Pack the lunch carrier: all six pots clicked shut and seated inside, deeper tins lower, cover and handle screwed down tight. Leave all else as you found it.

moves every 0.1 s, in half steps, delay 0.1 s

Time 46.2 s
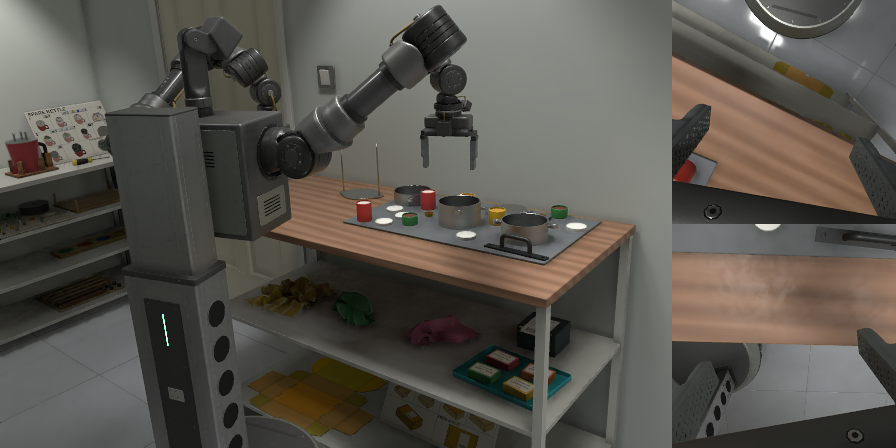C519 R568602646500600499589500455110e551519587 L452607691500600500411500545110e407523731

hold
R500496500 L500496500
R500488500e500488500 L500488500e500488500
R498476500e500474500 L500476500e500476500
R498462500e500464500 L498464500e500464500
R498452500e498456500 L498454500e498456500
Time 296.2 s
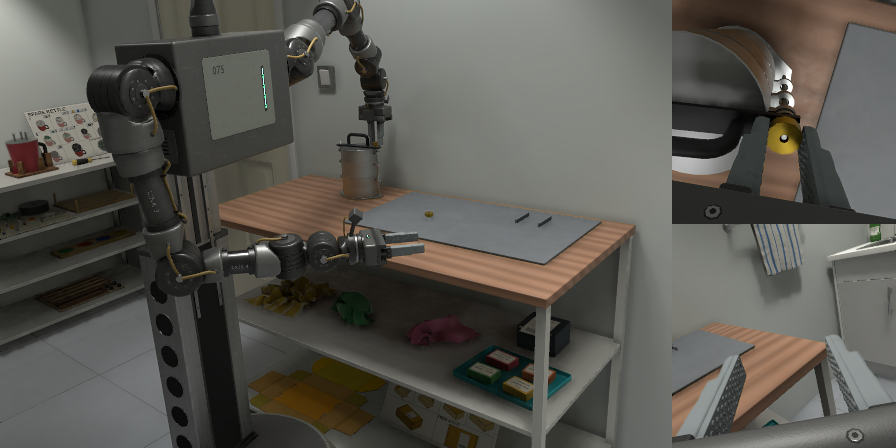C519 R542629589600500507507500400064e411627570 L531615795500600500558500418024e509500751

L500500502500612500500
L500500502500612500500
L500500502500612500500
L500500502500612500500
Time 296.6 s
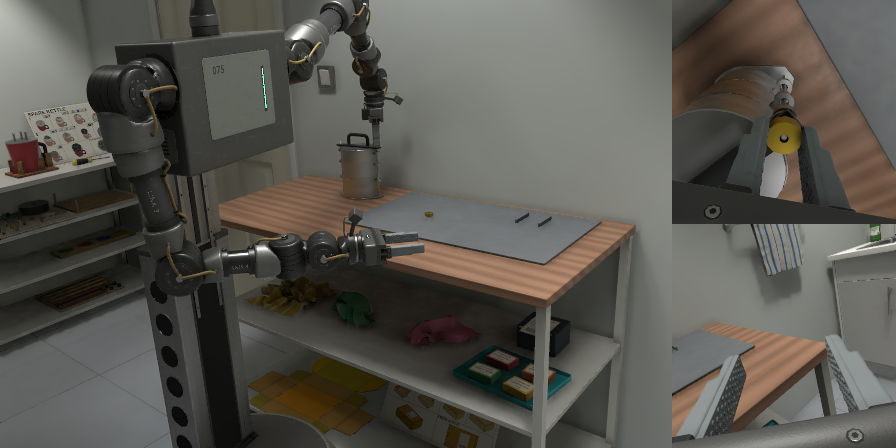C519 R542629589600500507507500400064e411627570 L531615795500600500482500402024e515501748

L500500502500612500500
L500500500500612500500
L500500500500616500500
L500500500500612500500
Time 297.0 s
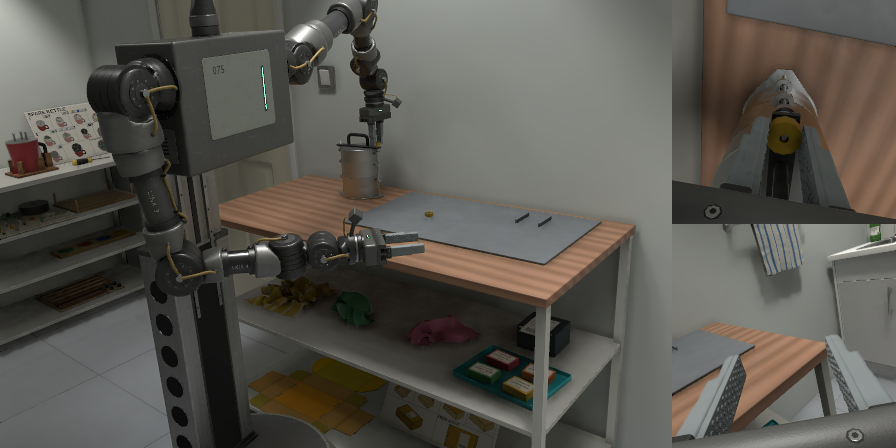C519 R542629589600500507507500400064e411627570 L531615795500600500417500444024e521503745

L498500500500612500500
L498500500500610500500
L498500500500604500500
L498500500500568500500
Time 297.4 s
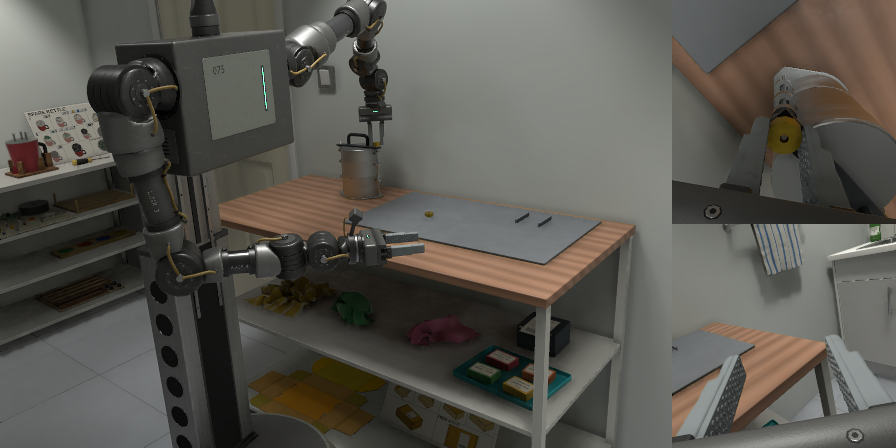C519 R542629589600500507507500400064e411627570 L531615795500600500402500521024e526506743

hold
L498500500500504500500
hold
hold
L498500500500500500510
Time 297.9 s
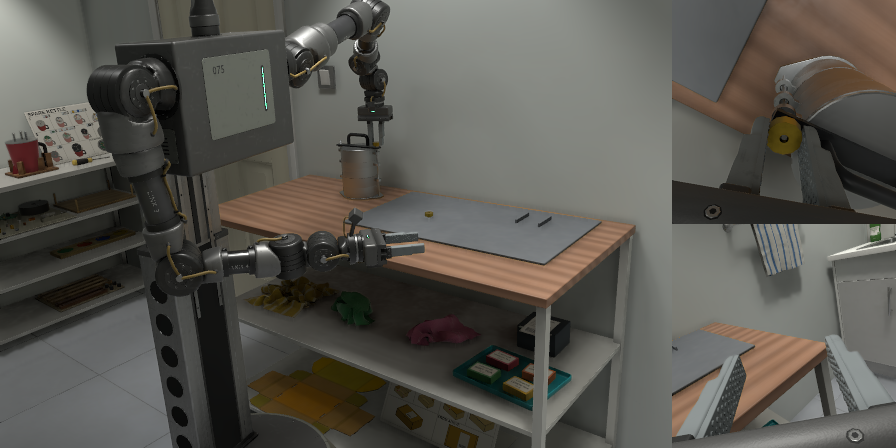C519 R542629589600500507507500400064e411627570 L531615795500600500409500541024e527507743

L498500500500500500509
hold
hold
L500498500500476500500
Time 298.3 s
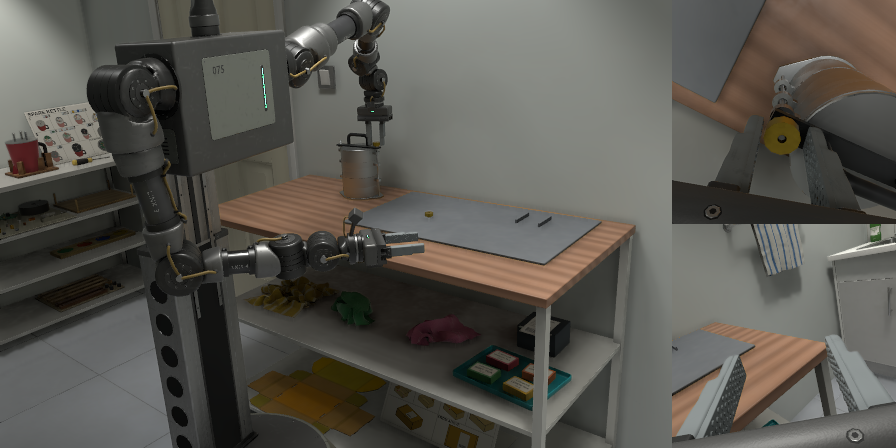C519 R542629589600500507507500400064e411627570 L531615796500600500409500541033e527507743

L500498500500434500500
L500498500500404500500e475482512
L500500500500392500500
L500500498500390500500
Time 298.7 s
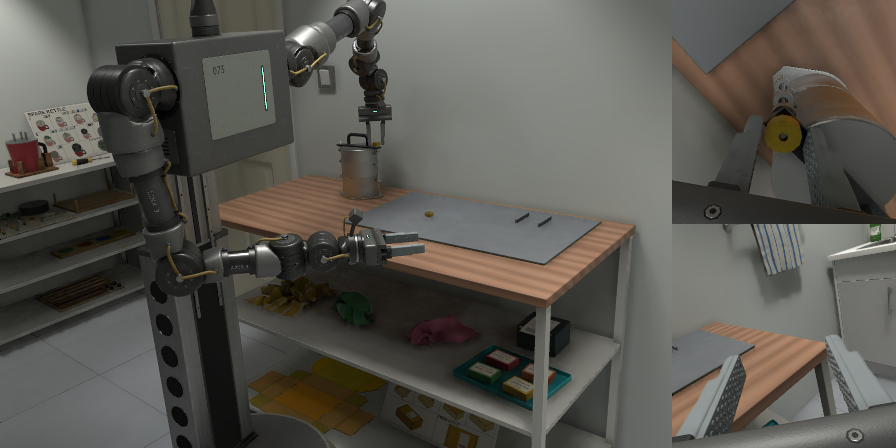C519 R542629589600500507507500400064e411627570 L531615796500600500401500483033e522504745

L500498500500390500500
L500498500500390500500
L500500500500392500500
L500500498500390500500
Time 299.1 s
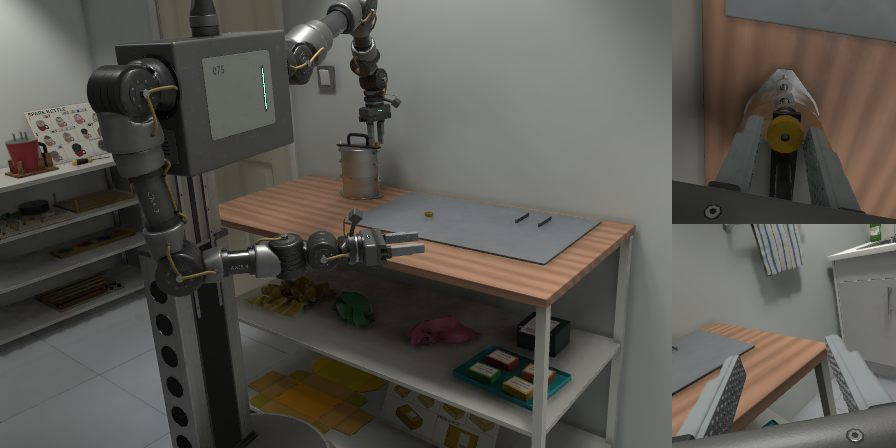C519 R542629589600500507507500400064e411627570 L531615796500600500442500418033e517501747

L500498498500390500500
L500498500500390500500
L500500500500390500500
L500500500500390500500
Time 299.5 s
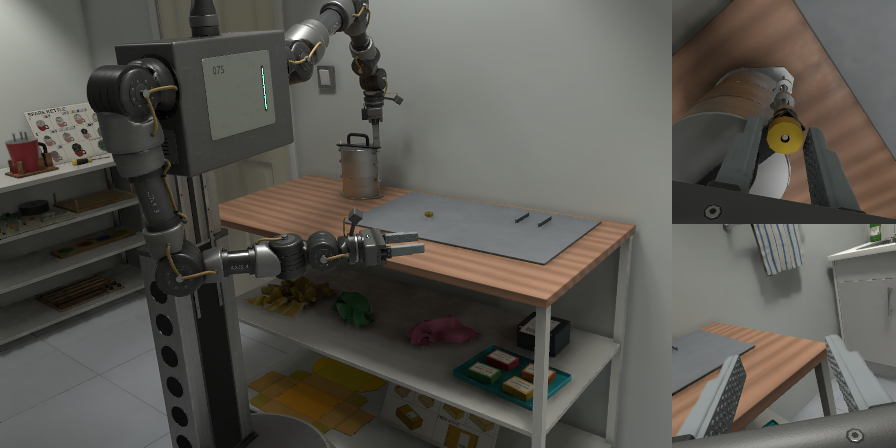C519 R542629589600500507507500400064e411627570 L531615796500600500517499401033e511500750

L500498500500390500500
L500498500502392502500
L500500500500392502500
L498500498500390500500
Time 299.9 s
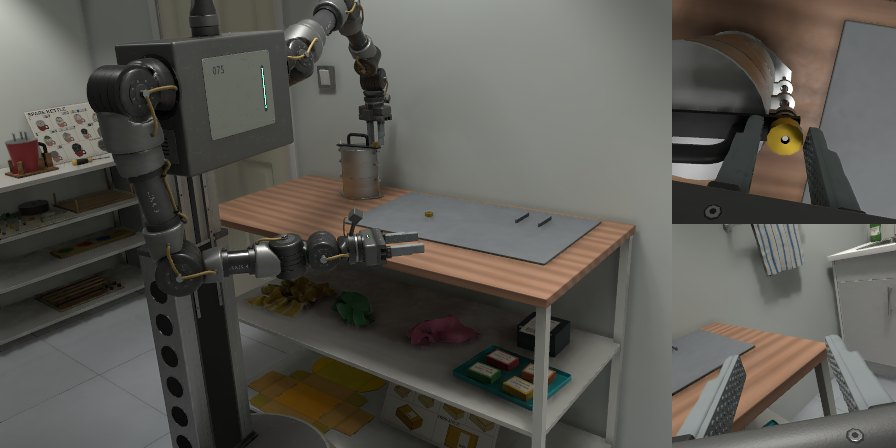C519 R542629589600500507507500400064e411627570 L531615796500600500582500442033e506500752

L498500500500390500500
L500498500500390500500
L500498500500390500500
L500498500500390500500
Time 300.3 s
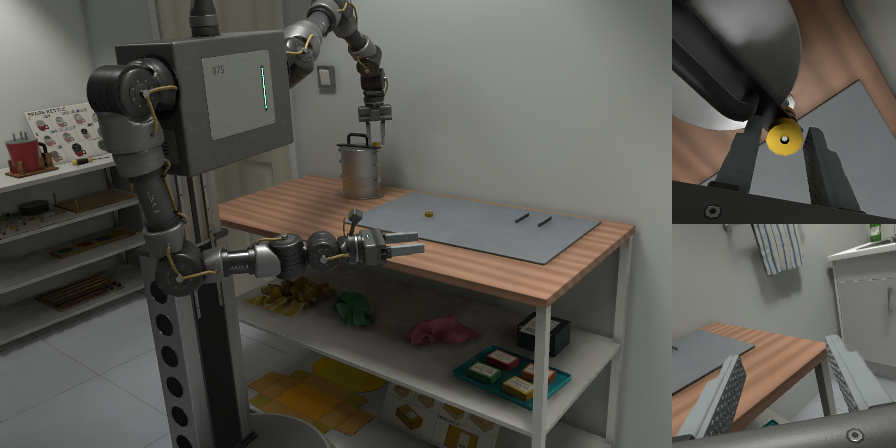C519 R542629589600500507507500400064e411627570 L531614796501600500598499517033e499502755

L500500500500392502500
L500500500500392502500
L500500498500390500500
L500500500500390500500
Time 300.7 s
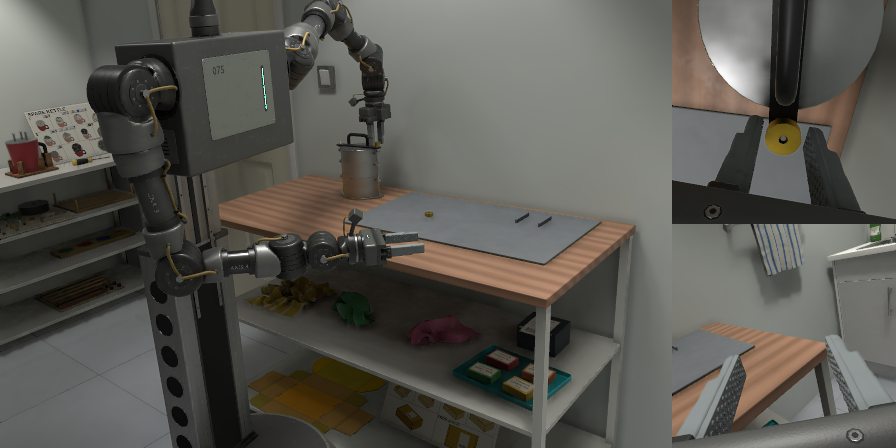C519 R542629589600500507507500400064e411627570 L531614796500600500557500582033e494505758

L500500500500392500500
L500498500500390500500
L500498498500392500500
L498500500500414502500
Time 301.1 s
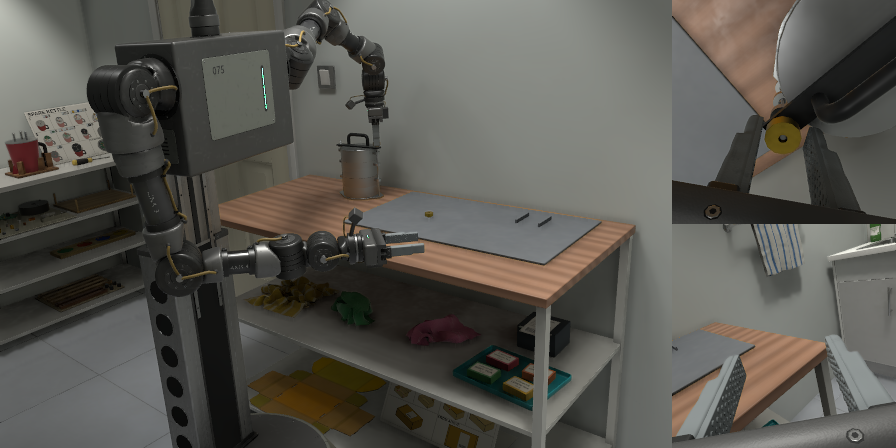C519 R542629589600500507507500400064e411627570 L531614796500600500483500599033e489510760

L498500500500456502500
L500500500500488500500
hold
L500500498500500500485
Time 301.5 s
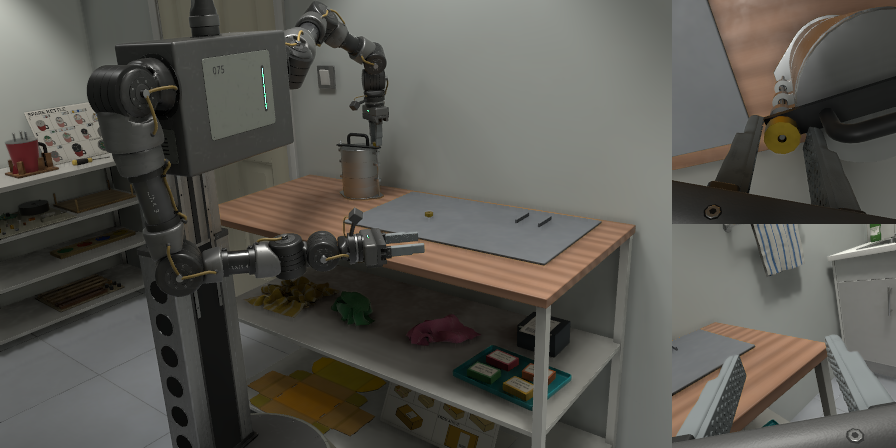C519 R542629589600500507507500400064e411627570 L531614796500600500464500593033e489512761

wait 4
L500500502500500500492
hold
hold
L500500502500546500500
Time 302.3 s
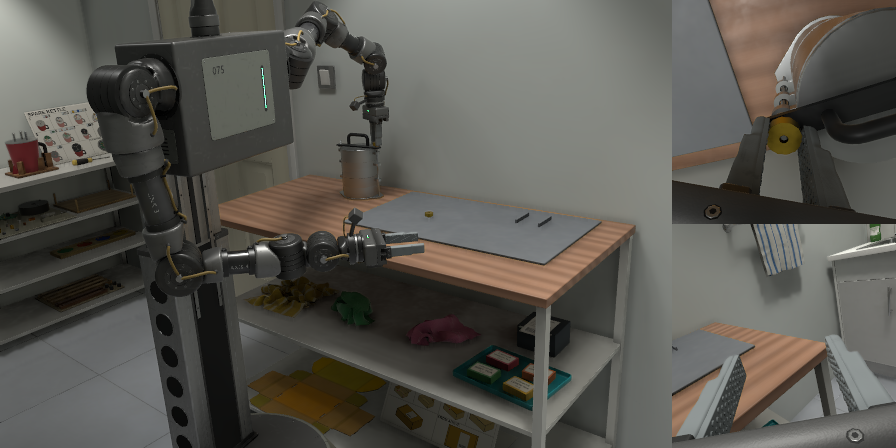C519 R542629589600500507507500400064e411627570 L531615795500600500464500593024e489512761

L500500502500590500500
L500500502500612500500
L500500502500614500500
L500500502500614500500
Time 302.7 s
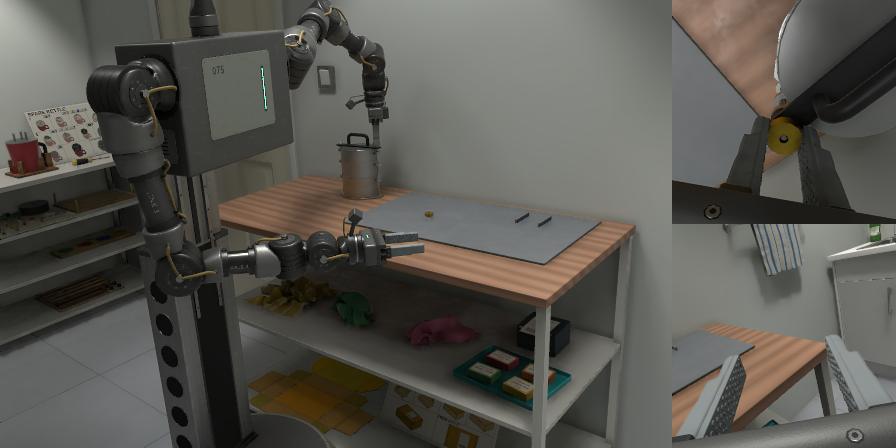C519 R542629589600500507507500400064e411627570 L531615795500600500522500597024e493507759

L500500502500616500500
L500500500500614500500
L500500500500612500500
L500500500500612500500
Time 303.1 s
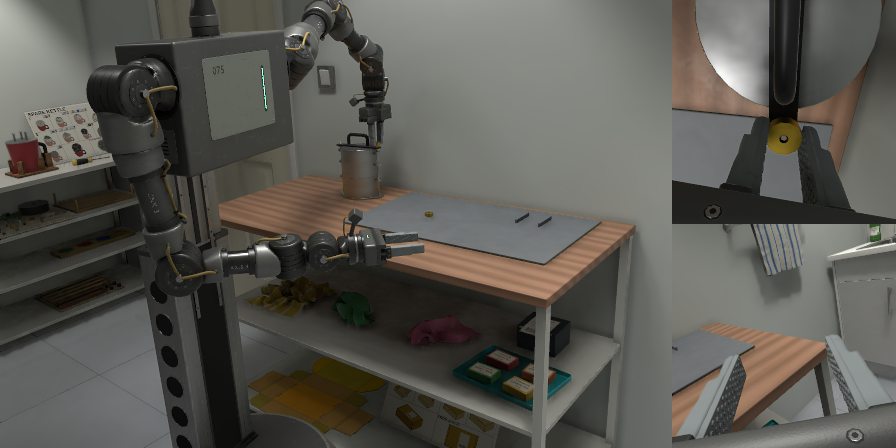C519 R542629589600500507507500400064e411627570 L531615795500600500586500551024e498503756

L498500500500614500500
L498500500500614500500
L498500500500612500500
L498500500500612500500
